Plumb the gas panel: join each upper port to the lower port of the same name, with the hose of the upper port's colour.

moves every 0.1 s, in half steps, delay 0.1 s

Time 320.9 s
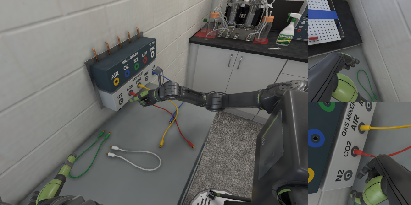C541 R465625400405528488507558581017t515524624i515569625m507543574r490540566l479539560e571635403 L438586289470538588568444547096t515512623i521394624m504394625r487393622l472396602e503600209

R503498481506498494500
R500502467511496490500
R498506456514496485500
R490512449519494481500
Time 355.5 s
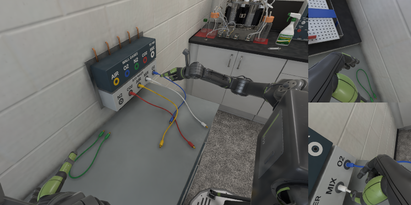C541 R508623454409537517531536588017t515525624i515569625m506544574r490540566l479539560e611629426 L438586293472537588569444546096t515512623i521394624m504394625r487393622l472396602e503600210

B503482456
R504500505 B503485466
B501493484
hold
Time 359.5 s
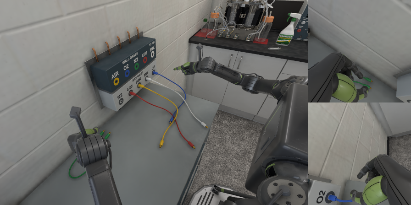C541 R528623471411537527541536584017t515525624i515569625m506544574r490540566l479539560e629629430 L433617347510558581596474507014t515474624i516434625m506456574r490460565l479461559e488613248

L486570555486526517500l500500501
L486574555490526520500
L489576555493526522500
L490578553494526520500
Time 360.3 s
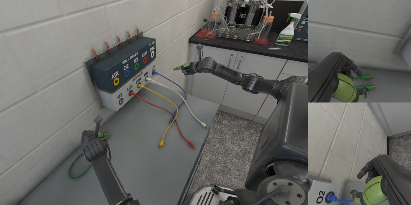C541 R528624471411537527541536584017t515525624i515569625m506544574r490540566l479539560e629629430 L428649368521570568596497474016t515475625i515432626m506456574r490460566l478461560e488622266

L499542513500504504500
L501526506
hold
hold
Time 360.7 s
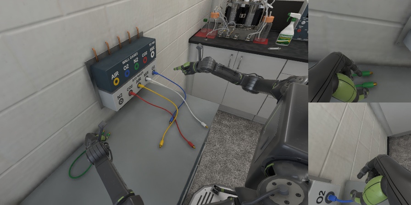C541 R528624471411537527541536584017t515525624i515569625m506544574r490540566l479539560e629629430 L427658371521571567596500471016t515475625i515432626m506456574r490460566l478461560e489625271

hold
L501498498
L502500501
L503508509
L506516520500502500500
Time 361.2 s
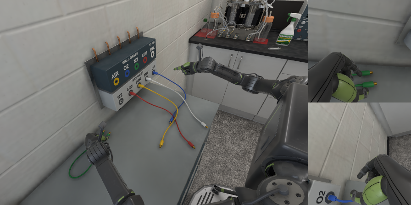C541 R528624471411537527541536584017t515525624i515569625m506544574r490540566l479539560e629629430 L428658371521571568596500471016t515475625i515432626m506456574r490460566l478461560e490625272

L508526529
L509532530502502501500
L509532520
L505528508500502500500
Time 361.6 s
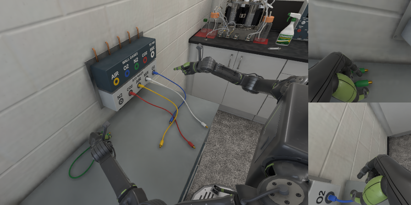C541 R528624471411537527541536584017t515525624i515569625m506544574r490540566l479539560e629629430 L429664377522570568595500469016t515475625i515432626m506456574r490460566l478461560e491627277

L503518502
L503510499
L503504499
hold
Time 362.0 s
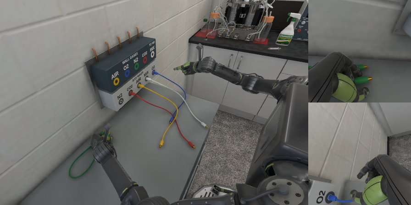C541 R528623471411537527541536584017t515525624i515569625m506544574r490540566l479539560e629629430 L429668378522570567595500469016t516475625i515432626m506456574r490460566l479461560e492629280

hold
hold
Ll501500499
Lt498500500
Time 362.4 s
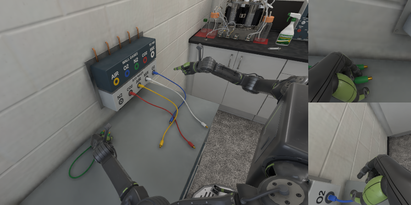C541 R528624471411537527541536584017t515525624i515569625m506544574r490540566l479539560e629629430 L429668378522570567595500469016t516475625i515432626m506456574r490460566l479461560e492628280

Lt499494500i500506500
L501506498
L501508498t499494500i500507500
Lt498495500i500507500l500500501
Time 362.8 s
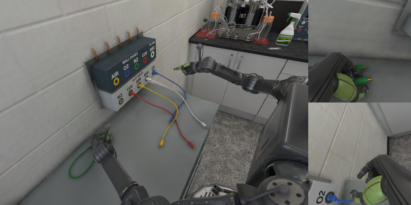C541 R528623471411537527541536584017t515525624i515569625m506544574r490540566l479539560e629629430 L429668378522570568595500469010t517471625i516436626m506456574r490460566l479461559e492629280

L504510498t498495499i500508499
Lt498494499i500508499
Lt498498499i500505499
Lt500489497i502513496m500500498r500499498l500500499
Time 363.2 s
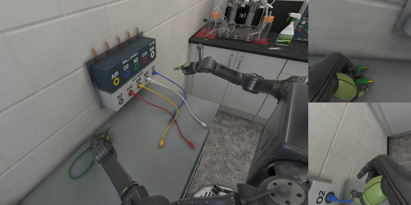C541 R528623471411537527541536584017t515525624i515569625m506544574r490540566l479539560e629629430 L429668378522570568595501469005t516468625i516440627m506456574r490460566l479461560e492629281

L505510496498500499500t501480493i504522491m500500497r500500497l500500497
Lt501475491i504526489m500500497r500500497
Li504525489m500500497r500500497l501500497
Lm500500497r500500497
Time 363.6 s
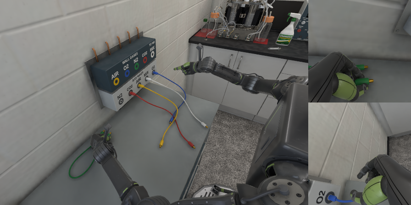C541 R528623471411537527541536584017t515525624i515569625m506544574r490540566l479539560e629629430 L429668378522570568595501469002t518467624i518442626m506456571r490460563l479461557e492629280

Lm500500497r500500497l500500498
L504502498m500500497r500500497l500500498
L504498498
L502496497m500500497r500499497l500499498
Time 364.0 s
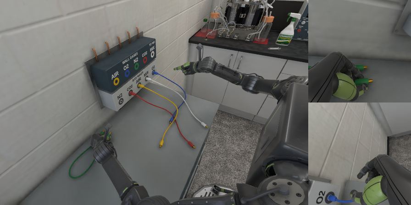C541 R528624471411537527541536584017t515525624i515569625m506544574r490540566l479539560e629629430 L429668378522570568595501469003t517467625i516442626m506456567r491460560l479461554e492629280

L502492497
Lt501479492i504522491m500500497l500499498
Lt500486496i503515495m500500497r499499498
Lt499489497i502513496m500499498l500499499
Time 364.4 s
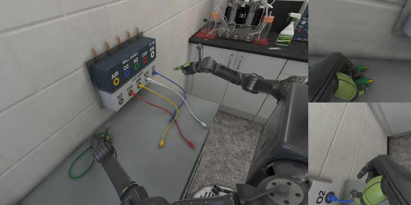C541 R528624471411537527541536584017t515525624i515569625m506544574r490540566l479539560e629629430 L429667378522571567595500469003t517467625i516442626m506456564r491459557l479459552e491628280

Lr499499499l500499499
Lt500486496i502515495r500498499
L504490498t501484495i503517494
L504482498t501483495
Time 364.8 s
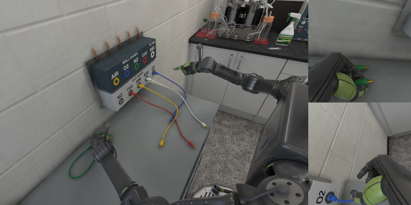C541 R528624471411537527541536584017t515525624i515569625m506544574r490540566l479539560e629629430 L429667378522571567595500469004t516468625i516442626m506455563r490458556l478458551e491628280

L501470498
L501466498
L502470497
L502480497
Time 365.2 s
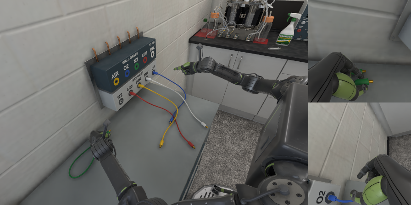C541 R528624471411537527541536584017t515525624i515569625m506544574r490540566l479539560e629629430 L429662378522571567595500469004t516467625i517442626m506455563r490457556l478458551e490627278

L501488498
hold
hold
L504496498
L506488494503500499500
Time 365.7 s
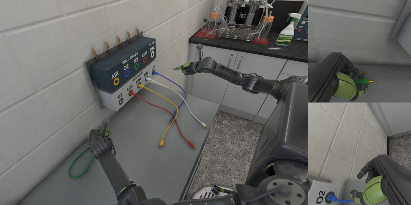C541 R528624471411537527541536584017t515525624i515569625m506544574r490540566l479539560e629629430 L429660378522571567595500469004t516467625i517442626m506455563r490457556l478458551e490626278

L509476489504498498500
L515456481506494494500e500502471
L522438474510492492500
L527422465512492489500
